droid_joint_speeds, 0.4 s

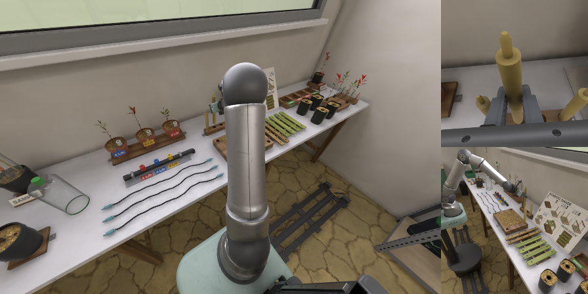R joints 26 29 -6 101 95 26 69, 670 -264 180, 82 -1 -58, -2 -100 0, 18. Torso joints 470. Base. Camera 1 107 661, 58 -36 -73, -53 -85 0

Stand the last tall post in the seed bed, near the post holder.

[0.03, -0.46, -0.01, 0.57, 0.15, 0.03, -0.24, 0.90, 0.000, 0.000, 0.000, 0.000]
